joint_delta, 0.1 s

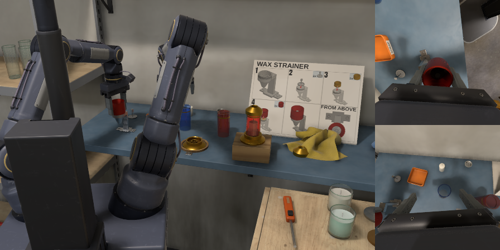R joints -5 14 -2 100 141 -38 30, 553 -267 179, 56 -7 -83, -13 -99 0, 110. L joints -43 52 -25 66 1 74 76, 531 -26 114, 0 0 -100, -77 63 0, 59. Torso joints 515. Base. Camera -870 -295 681, 91 -1 -42, -2 -100 -3

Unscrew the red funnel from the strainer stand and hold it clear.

R500500500500500501499500 L470508444506549504733490 B500500500
